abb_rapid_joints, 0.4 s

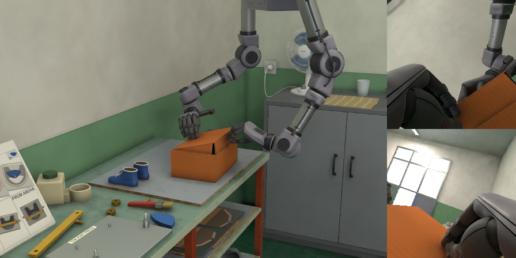R joints -9 2 73 91 -72 -97, 294 -33 140, 3 73 -69, 42 61 67, 0, tips 13 47 121, 21 52 126, 5 52 126, -11 51 122, -29 52 109. L joints -28 4 61 142 -75 -157, 172 57 146, 68 -57 -47, -36 30 -88, 2, tips 14 -37 125, 21 -54 124, 5 -54 126, -11 -54 122, -29 -50 109. Torso joints 758. Base. Camera 720 1814 686, -21 -94 -26, -97 22 -1
T_ROB_R: MoveAbsJ [-8.7,2.4,73.4,91.3,-72.5,-96.9], vmax, fine, tool0;
T_ROB_R: g_MoveTo 0.0;
T_ROB_R: Set_thumb [13.4,46.7,120.6];
T_ROB_R: Set_index [20.9,52.4,125.9];
T_ROB_R: Set_middle [5.0,52.4,126.1];
T_ROB_R: Set_ring [-11.1,51.0,121.9];
T_ROB_R: Set_little [-29.1,52.2,109.4];
T_ROB_L: MoveAbsJ [-28.4,3.8,61.2,141.6,-75.2,-157.1], vmax, fine, tool0;
T_ROB_L: g_MoveTo 2.2;
T_ROB_L: Set_thumb [14.3,-37.1,124.9];
T_ROB_L: Set_index [21.1,-54.2,124.4];
T_ROB_L: Set_middle [5.0,-54.4,126.2];
T_ROB_L: Set_ring [-11.4,-53.8,121.9];
T_ROB_L: Set_little [-28.6,-49.7,109.1];
Set_torso [758.2];
Set_base [0.0,0.0,0.0];

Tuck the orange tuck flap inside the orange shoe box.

T_ROB_R: MoveAbsJ [-16.1,-1.3,83.9,87.0,-73.3,-93.2], vmax, fine, tool0;
T_ROB_R: Set_thumb [15.5,56.2,117.3];
T_ROB_R: Set_index [19.8,43.2,122.5];
T_ROB_R: Set_middle [5.0,47.3,123.5];
T_ROB_R: Set_ring [-11.1,51.0,120.9];
T_ROB_R: Set_little [-29.1,52.3,108.9];
T_ROB_L: MoveAbsJ [-34.1,4.8,71.6,141.8,-71.6,-154.1], vmax, fine, tool0;
T_ROB_L: g_MoveTo 0.0;
T_ROB_L: Set_thumb [15.0,-44.4,123.3];
T_ROB_L: Set_index [21.1,-52.2,125.4];
T_ROB_L: Set_middle [5.0,-50.4,125.2];
T_ROB_L: Set_ring [-11.4,-50.9,121.9];
T_ROB_L: Set_little [-29.6,-51.7,109.1];
Set_base [0.0,0.1,0.0];
